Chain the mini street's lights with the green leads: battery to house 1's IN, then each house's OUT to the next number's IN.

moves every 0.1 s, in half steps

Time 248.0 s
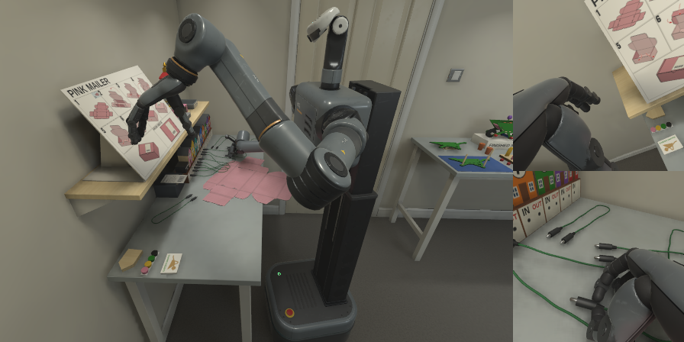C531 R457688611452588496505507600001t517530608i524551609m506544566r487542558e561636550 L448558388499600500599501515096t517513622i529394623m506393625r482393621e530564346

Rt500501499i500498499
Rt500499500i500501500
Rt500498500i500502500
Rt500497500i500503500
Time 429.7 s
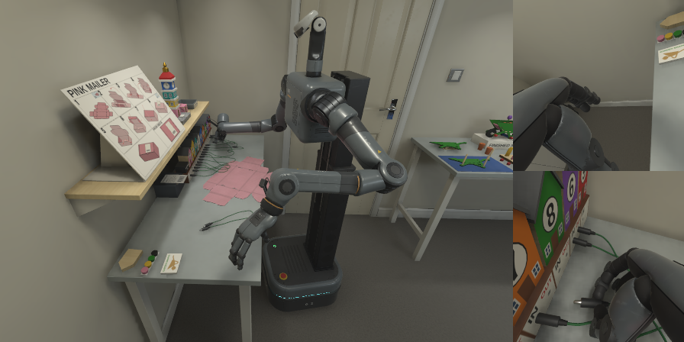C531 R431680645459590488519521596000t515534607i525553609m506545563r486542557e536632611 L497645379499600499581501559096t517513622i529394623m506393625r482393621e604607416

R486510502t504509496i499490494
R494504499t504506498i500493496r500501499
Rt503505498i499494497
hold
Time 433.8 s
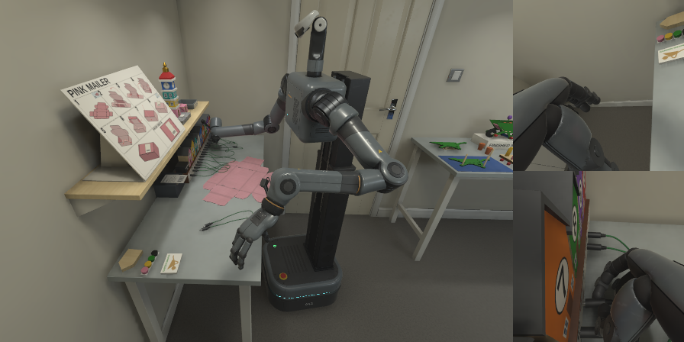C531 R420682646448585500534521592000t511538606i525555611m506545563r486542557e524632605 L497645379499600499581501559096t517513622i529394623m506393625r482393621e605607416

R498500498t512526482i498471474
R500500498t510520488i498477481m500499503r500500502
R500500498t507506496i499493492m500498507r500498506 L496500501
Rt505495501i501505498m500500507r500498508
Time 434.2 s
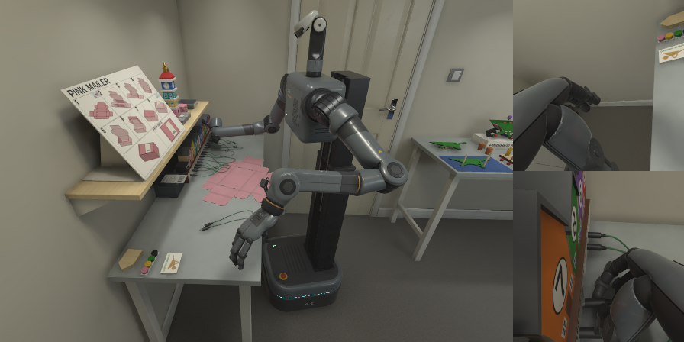C531 R420682646447585500533521592000t512537607i525556610m506543568r487541561e525632605 L497645379499600499581501559096t517513622i529394623m506393625r482393621e605607416

R498500498t505493501i501507498m500500506r500499506
Rt506493501i501507499m500500506r500500505 L498502500
R500502502500500500500i500504500m500500504
R502500504t501499500i500501500
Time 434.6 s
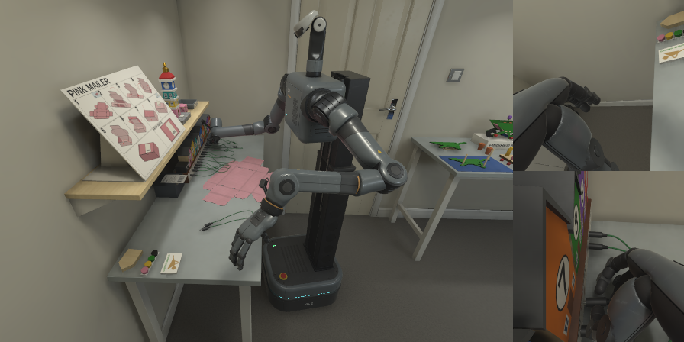C531 R420682646447585500533521592007t518530607i525563609m506544575r487540567e525632605 L497645379499600500581501559096t517513622i529394623m506393625r482393621e604607416

Ri500499500 L500498500
R504496500t499501500
R504490498t499500500i500501500
R510482499i500501500
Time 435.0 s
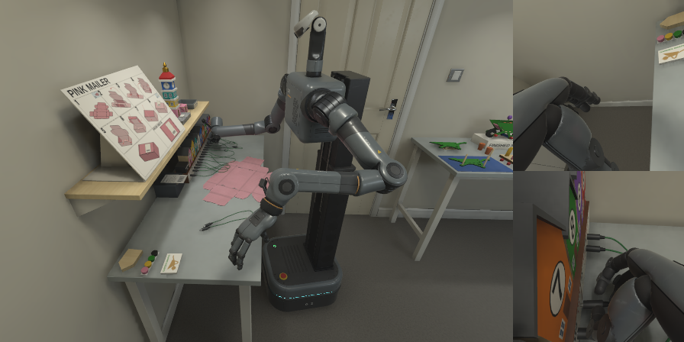C531 R421681646447585500533521592006t517531607i525562609m506544575r487540567e526632605 L497645379499600500581501559096t517513622i529394623m506393625r482393621e604607416

R516474498t500497500i500503500e520500512 L502500500
R524468497 L504500499
R528468498t500497500i500502500
R524474499
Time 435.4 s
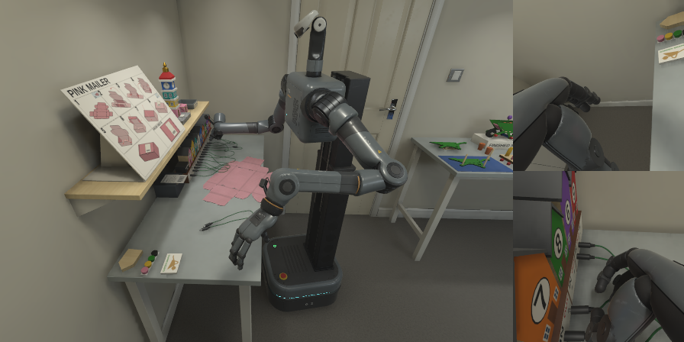C531 R426674646447585500533521592010t517528607i526565609m506544575r487541567e531633607 L497645379499600500581501559096t517513622i529394623m506393625r482393621e604607416

R516484500
R506492499
hold
hold
hold
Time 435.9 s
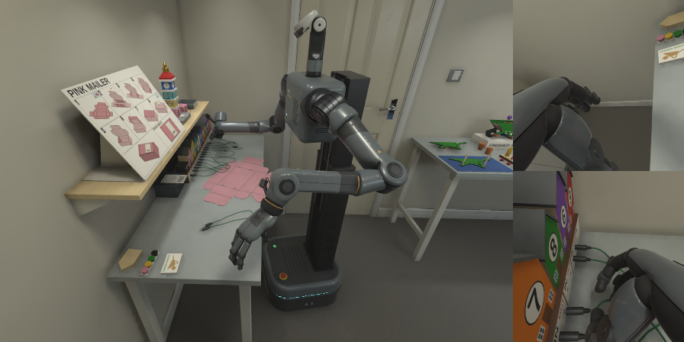C531 R427672646447585500533521592011t517527607i526565609m506544575r487541567e533633607 L497645379499600499581501559096t517513622i529394623m506393625r482393621e604607416

R496506499496502501500t500501500i500499500r500500499
R492516499492506499500t501504499i500496499m500500498r500500498
R488526498486508498500t500505500i499495500m500499500r500499500
R487534496484510498500m500500501r500500501
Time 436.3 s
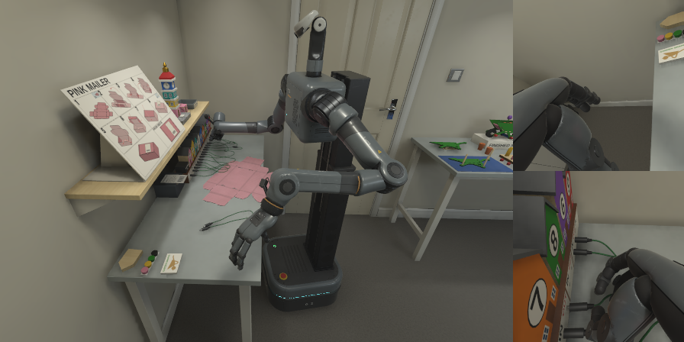C531 R425676645448585495537527589005t517531607i525561609m506543574r487540566e530633606 L497645379499600500581501559096t517513622i529394623m506393625r482393621e604607416

R492534497490508499500m500500501r500500501
R494528499496504501500
R496520501t500498499i500498499
R494514501t501502498i500494498m500500498r500500498
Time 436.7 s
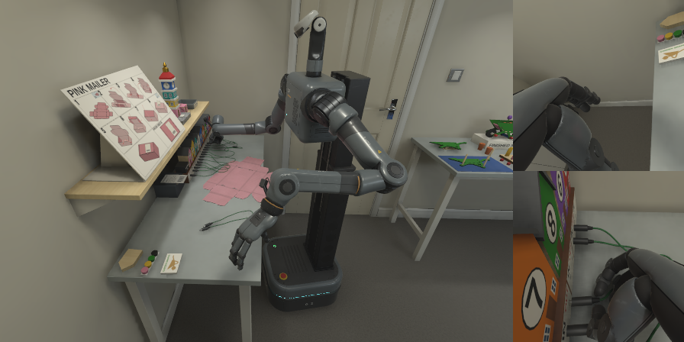C531 R424682645448585494539530587003t517532607i525559608m506544575r487540567e527633604 L497645379499600500581501559096t517513622i529394623m506393625r482393621e604607416

R492508499t500499500i500499500m500501500r500500499
R492502499t501504499i500497499m500500499r500500499
Rt499500501i500503501m500500501r500500501
R498500500t500500501
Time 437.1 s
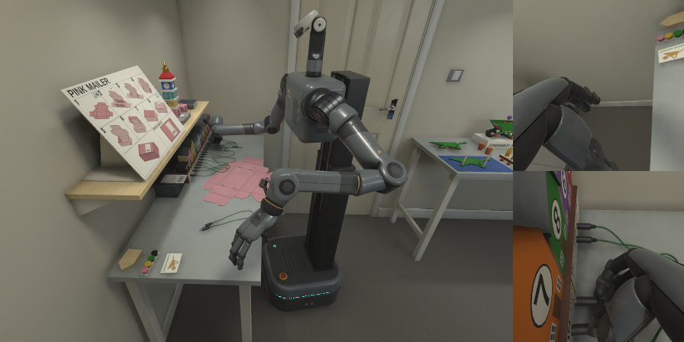C531 R423683645448585494539530587001t517534607i525558608m506544574r487540566e526633604 L497645379499600500581501559096t517513622i529394623m506393625r482393621e604607416

Rt500500501i500500501
Rt501504499i500495499m500500498r500500499
Rt500502500i500499500m500500501r500500501
Rt500500501m500500501
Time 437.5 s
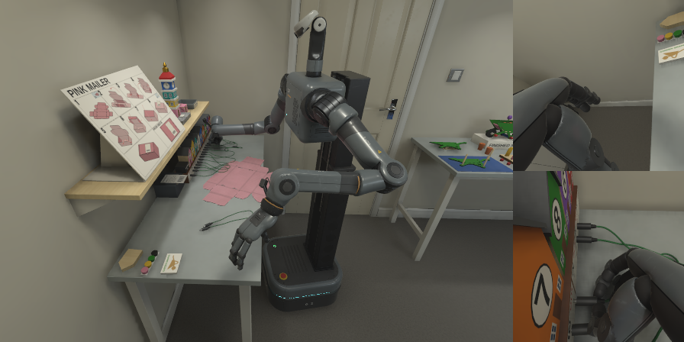C531 R423683645448585494539530587000t517534607i525557609m506544575r487540567e526633604 L497645379499600500581501559096t517513622i529394623m506393625r482393621e604607416

Rt501504499i500497499m500500499r500500499
Rm500500497r500500497
hold
Rt501504498i500496498m500500497r500500497
Rt501505498i500495498m500500497
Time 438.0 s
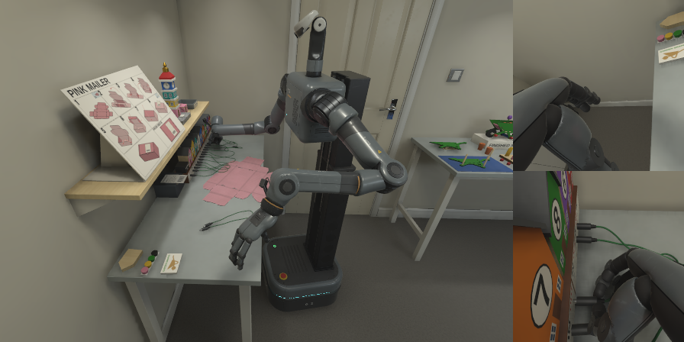C531 R423683645448585494539530587000t518535608i525557609m506544572r487540564e526633604 L497645379499600500581501559096t517513622i529394623m506393625r482393621e604607416

Rt501506497i500495497m500500497r500500498
Ri500494497m500500497r500501498
Rt501507497r500501498
R496498499t501508497i499493497
R491496495i499493496
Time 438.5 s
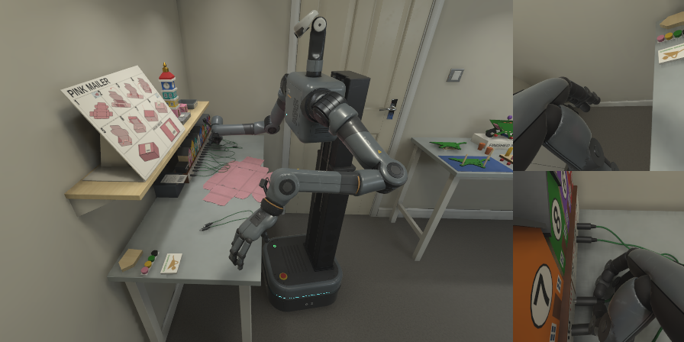C531 R423683645448585494540530587000t516536607i525556609m506544568r487541561e525633604 L497645379499600499581501559096t517513622i529394623m506393625r482393621e604607416

R487496494t502509496i499492496
R485496494i499491495
R483496492t503510496i499490495
R481496492
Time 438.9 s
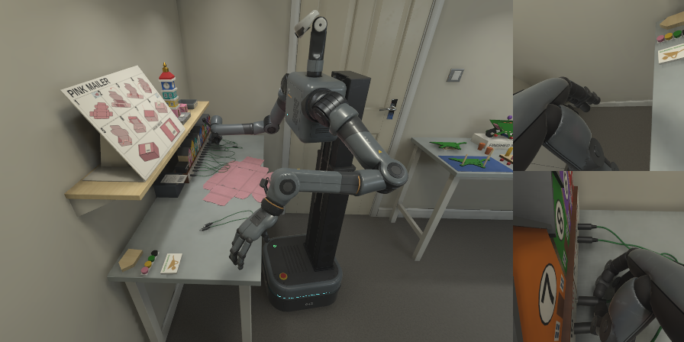C531 R422682644448585494540530586000t515537607i525556609m506544568r487541561e524633604 L497645379499600499581501559096t517513622i529394623m506393625r482393621e604607416

R477498491t504510495i499489494m500500499r500500499 L498502498
R475498491t505511494i499488493
hold
Rt506511495i499486492m500500499r500501499
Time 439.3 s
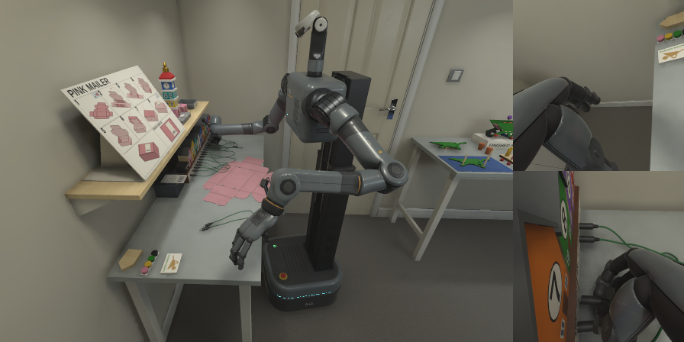C531 R421682644448585495541530586000t513539606i525557609m506545567r487542559e523632603 L497645379499600499581501559096t517513622i529394623m506393625r482393621e604607416

R479498493
Rt506512494i499485491m500500499
L498500498
R479498495
R479498495501498504500t507513493i499484490m500500498r500500499 L494502501
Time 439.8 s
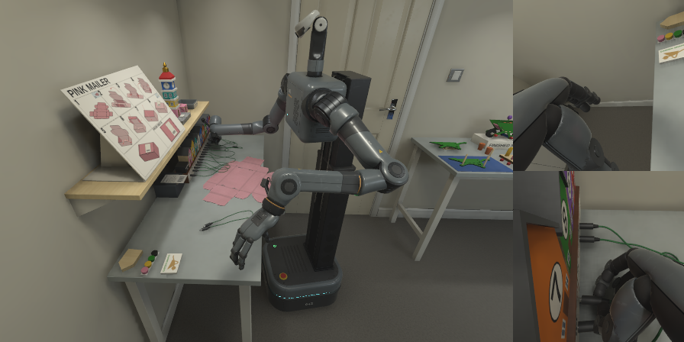C531 R421682644448585495541530586000t512539606i525557609m506545566r487542559e523632603 L498645379499600499581501559096t517513622i529394623m506393625r482393621e605607416

R479498495501498506500
R479498495501498506500t507514493i498483489r500500498
hold
Rt508515492i499482488m500500499
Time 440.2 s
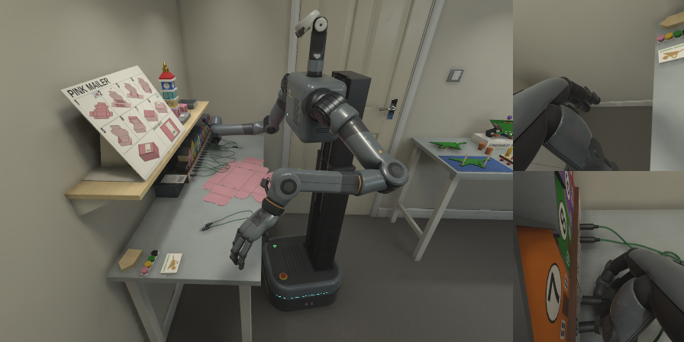C531 R421682644446584495540531586000t512539606i525557609m506545565r487542557e524633603 L498645379499600499581501559096t517513622i529394623m506393625r482393621e604607416

R479500497 L494502499
R480504499
hold
L494502501
R479498495
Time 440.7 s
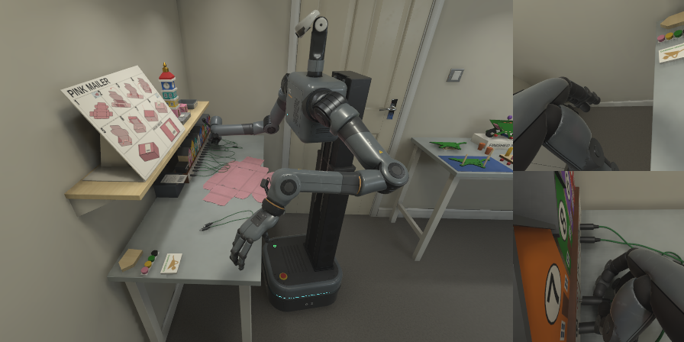C531 R421682644446584495540531586000t512539605i525556609m506545564r487542557e524632603 L498645379499600500581501559096t517513622i529394623m506393625r482393621e604607416

R479494493
R479492493e491496505
R481490492
R481492492
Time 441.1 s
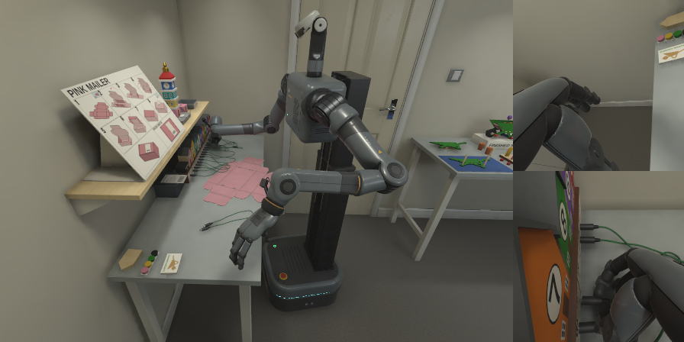C531 R421682644446584495540531586000t512540606i525557609m506545564r487542557e524633604 L497645379499600499581501559096t517513622i529394623m506393625r482393621e604607416

hold
R481496494
R479498495
hold
hold
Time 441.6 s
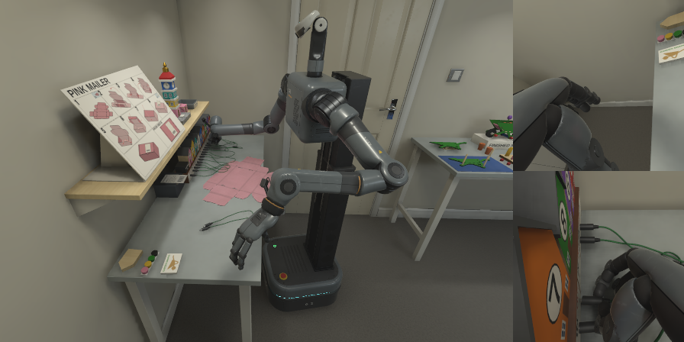C531 R421682644446584495540531586000t512540606i525557609m506545564r487542557e524632604 L498645379499600499581501559096t517513622i529394623m506393625r482393621e604607416

hold
R479498495502498504500
R477498495
R475498495501500504500
R475498495501500506500
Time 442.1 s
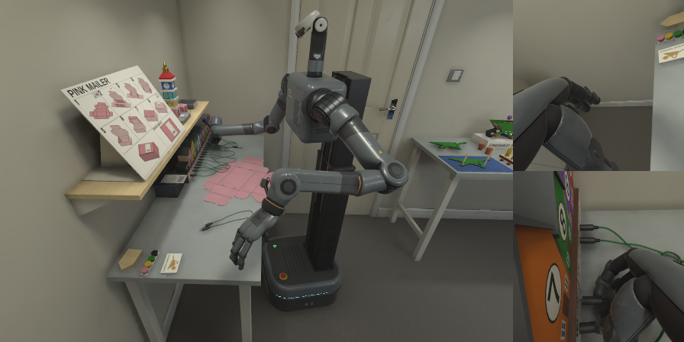C531 R421682644445583497541531586000t512540605i525557609m506545564r487542557e524633604 L498645379499600499581501559096t517513622i529394623m506393625r482393621e604607416

R473498495
R473500495
R473502495
R473504495
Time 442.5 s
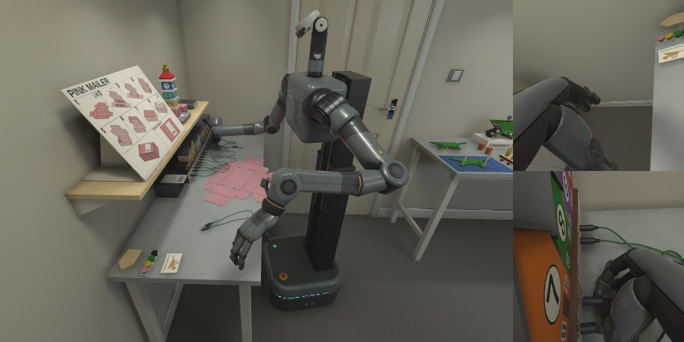C531 R420682644444582497541531586000t511540605i525557609m506545564r487542557e524633603 L498645379499600500581501559096t517513622i529394623m506393625r482393621e604607416

hold
hold
R473500493 L494502501
R473496491
R473494491
